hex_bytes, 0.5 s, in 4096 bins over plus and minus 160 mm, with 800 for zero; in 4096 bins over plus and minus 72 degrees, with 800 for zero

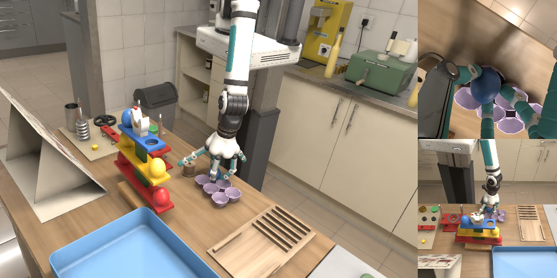R 81 617 809, -9 100 3, 32 6 -95, 37, tips 0 -26 148, 112 -37 129, 15 21 148, -16 23 148, -112 -37 130. Base. Camera 657, 5 52 85, 100 -9 0

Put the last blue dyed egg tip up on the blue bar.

7E87FE769800800800DDF8008407BF7AA81B84A7D77BF7CB8167E17CD85481A844800800800
